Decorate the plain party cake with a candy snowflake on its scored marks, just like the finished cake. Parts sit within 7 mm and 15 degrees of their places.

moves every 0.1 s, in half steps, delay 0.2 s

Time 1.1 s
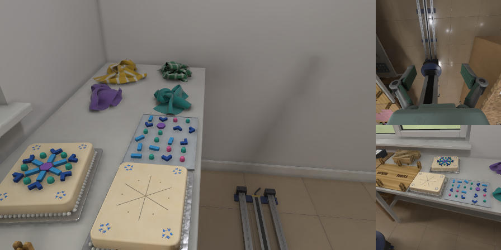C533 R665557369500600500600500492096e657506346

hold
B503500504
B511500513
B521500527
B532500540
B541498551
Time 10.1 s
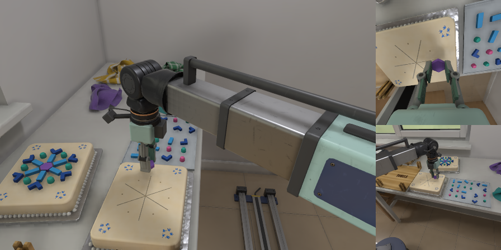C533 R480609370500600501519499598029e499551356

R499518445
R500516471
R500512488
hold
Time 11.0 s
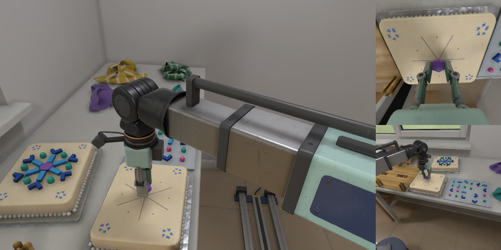C533 R480612356500600500508500600029e500554341

R502530498
R502530498
R500522500
R500516500500500500505
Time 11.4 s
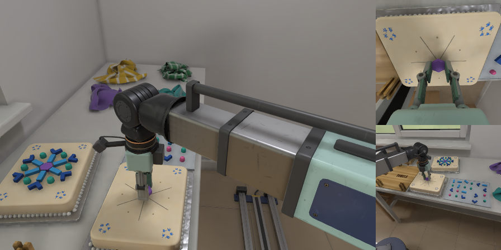C533 R480615356500600500507500600029e500556341

hold
hold
hold
hold
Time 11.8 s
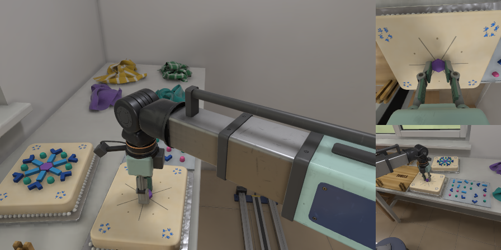C533 R481618356500600500507500600033e500559341

R500496500
R500490500
R500480500
R500470502500502500500
R498464512500510500500
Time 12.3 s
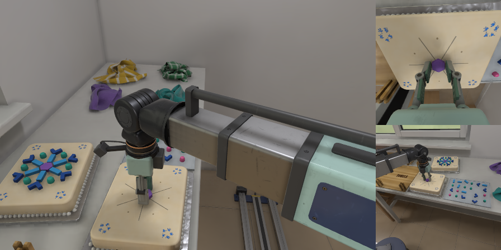C533 R480617356500600500507500600034e500559341

R495464523500520500486
R489470543500532500500
R486478558500542500500
R481484570500546500500
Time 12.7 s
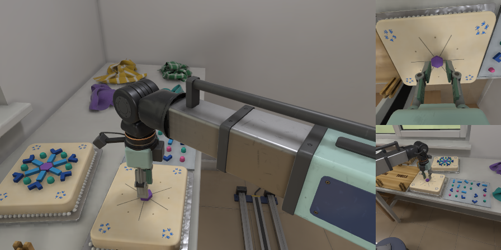C533 R480612357500600500511500599034e500554342

R481488574500548500500
R482492578500550500500
R482496578500550500500
R482498578500550500500
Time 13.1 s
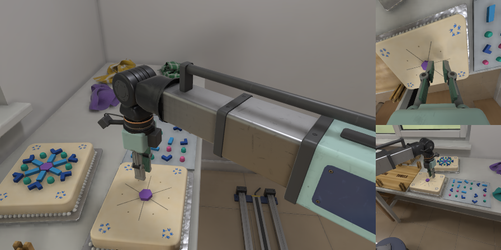C533 R478609367500600500535500594020e497552352

R482500578502548500500
R482500578502548500500
R482502578502548500500
R482504578500550500500
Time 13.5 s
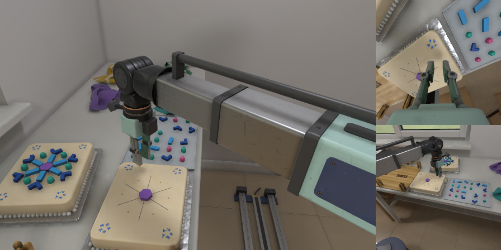C533 R475608380500600500559500580020e493551364

R482506576500550500500
R480508576500550500500
R482510576500548500500
R482514576500548500500
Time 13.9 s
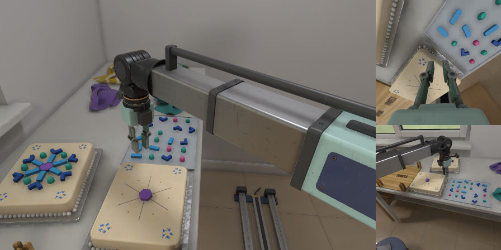C533 R472609393500600500579500561020e490552375

R482518576500548500500
R483524574500550500500
R483532570500550500500
R486540558502546500500
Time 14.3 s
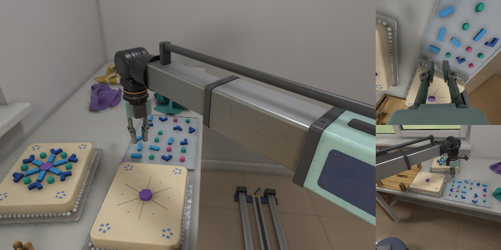C533 R469611405500600500593500537020e486553387

R488546547502540500500
R494546529500530500500
R496542518500520500500
R498532508500512500500
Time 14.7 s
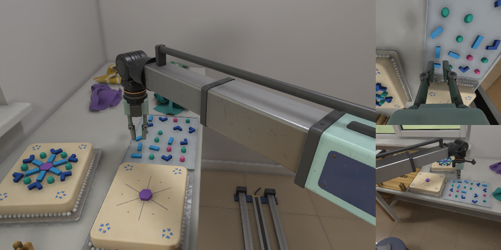C533 R467617415500600500599500512020e483559396

R499522504
hold
hold
hold
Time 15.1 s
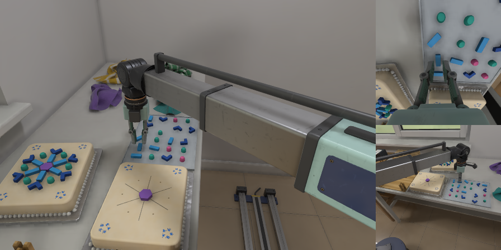C533 R466623417500600500600500503020e483564399

hold
R500516500
R500530500
R498536500
R498530500
